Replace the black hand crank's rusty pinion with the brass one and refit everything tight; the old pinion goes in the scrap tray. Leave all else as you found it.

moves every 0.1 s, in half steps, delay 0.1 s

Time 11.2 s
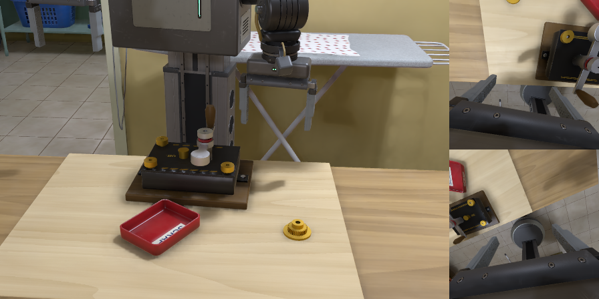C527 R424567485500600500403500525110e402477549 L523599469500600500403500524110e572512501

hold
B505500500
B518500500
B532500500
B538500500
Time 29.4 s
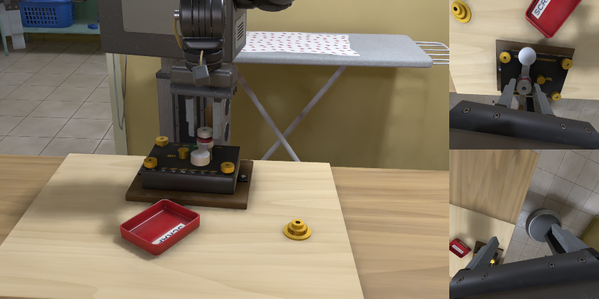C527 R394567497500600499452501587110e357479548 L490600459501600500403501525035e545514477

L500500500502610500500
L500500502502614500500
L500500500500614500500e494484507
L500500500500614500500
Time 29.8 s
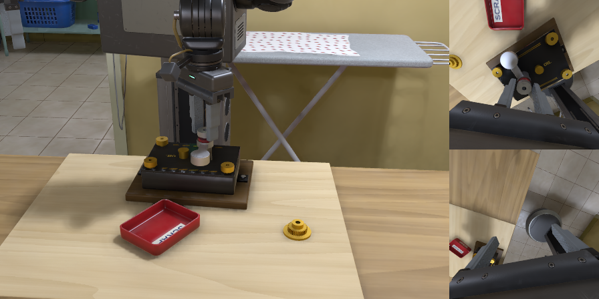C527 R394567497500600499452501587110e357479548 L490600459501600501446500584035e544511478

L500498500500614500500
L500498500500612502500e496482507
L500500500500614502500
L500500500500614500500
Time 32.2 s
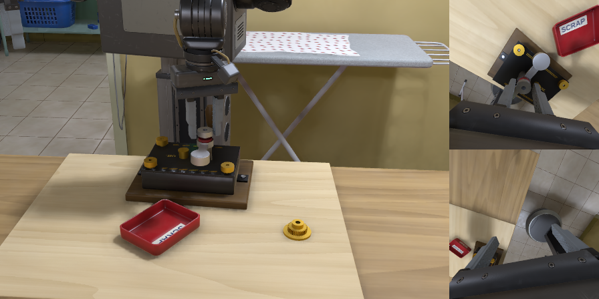C527 R394567497500600499452501587110e357479548 L490600459500600501402500479035e541502482

hold
L500500500500492500500
L500500500500452500500
L500500500500410500500e505508497
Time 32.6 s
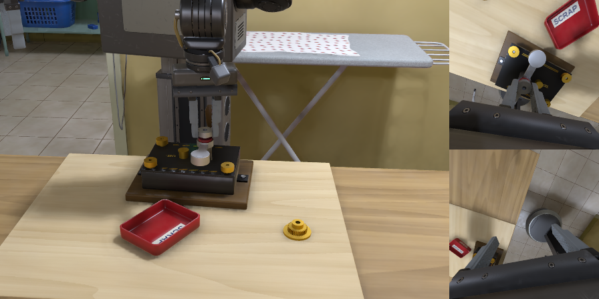C527 R394567497500600499452501587110e357479548 L490600459500600501401500487026e541502482

L498500500500390500500
L498500500500386500500
L498500500500386500500
L498500500500386500500
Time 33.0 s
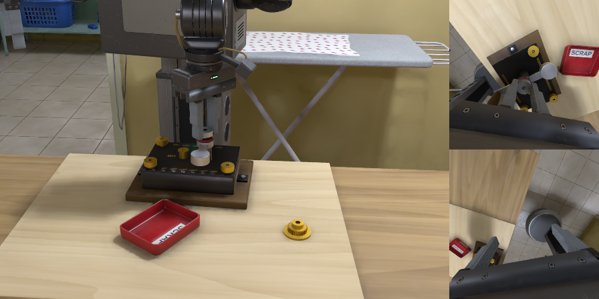C527 R394567497500600499452501587110e357479548 L490600459500600500436500424026e542505481

L498500500500384500500e505512495
L498500500500386500500
L498500500500386500500
L498500500500386500500
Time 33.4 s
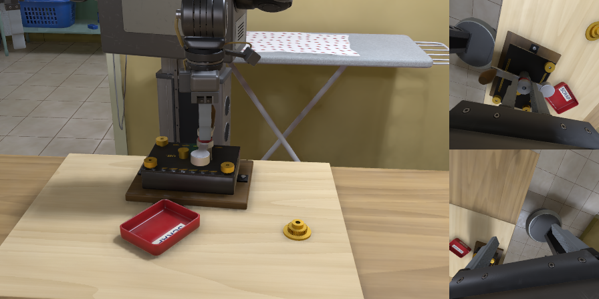C527 R394567497500600499452501587110e357479548 L490600459499600500515500401026e544508480

L498500500500386500500e503512495
L498500500500386500500
L498500500500384500500
L499500498500386500500e500506498
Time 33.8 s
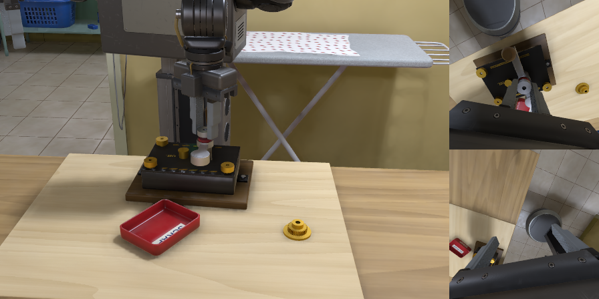C527 R394567497500600499452501587110e357479548 L490600459500600499584500446026e545511479

L499500498500386500500e495492503
L500500498500384500500
L500500498500386500500e499504498
L500500500500388500500e496494501
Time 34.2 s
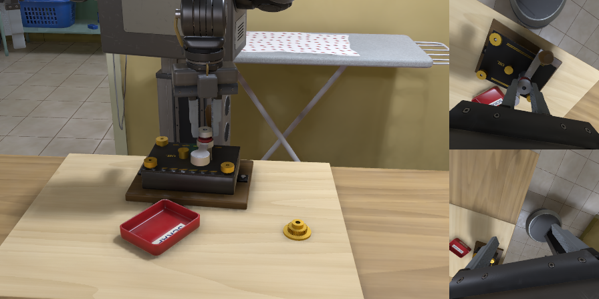C527 R394567497500600499452501587110e357479549 L490600459500600499599500517026e545512478

L500500500500386500500e493492503
L500500500500386500500
L500500500500386500500e499506498
L500500500500384500500e495490503
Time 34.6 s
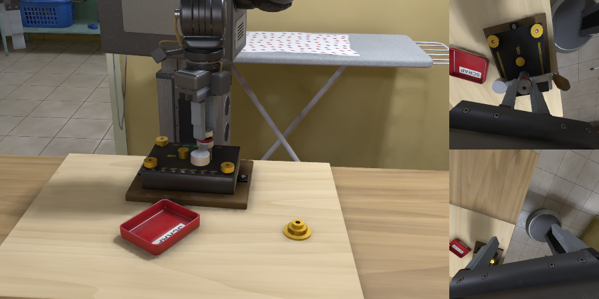C527 R394567497500600499452501587110e357479548 L490600459500600499544500590026e545511478

L500498500500384500500
L500498500500386500500e500504498
L500496500500386500500e500498502
L500494500500388500500e499492504
